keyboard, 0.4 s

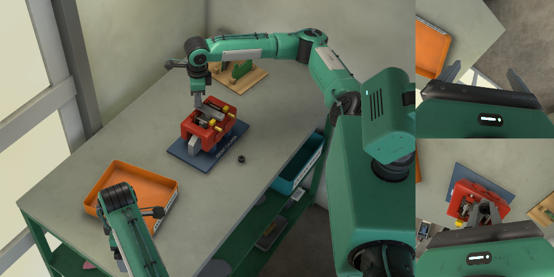R -33 1244 1287, 0 100 0, -4 0 100, 24. L -207 1213 709, 0 100 0, -6 0 -100, 110. Base. Camera 1415, 0 74 67, 100 0 0

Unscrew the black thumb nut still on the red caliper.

R> z15
